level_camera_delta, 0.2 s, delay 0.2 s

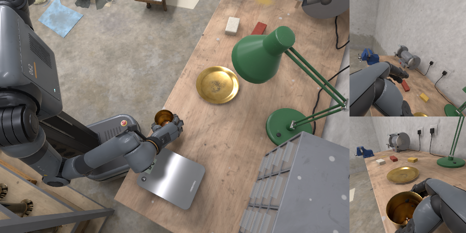R -100 778 281, -19 74 65, 96 0 27, 58, tips 16 8 124, 27 82 125, 6 83 125, -15 77 121. L -89 444 608, 59 58 -57, -68 -2 -73, 96, tips 17 13 122, 29 -106 124, 6 -107 125, -18 -107 121. Camera 842, -8 93 36, 100 8 0

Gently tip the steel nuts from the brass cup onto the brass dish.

R501478496500500500482t502525497i499485498m500491499r500496499 L500500500
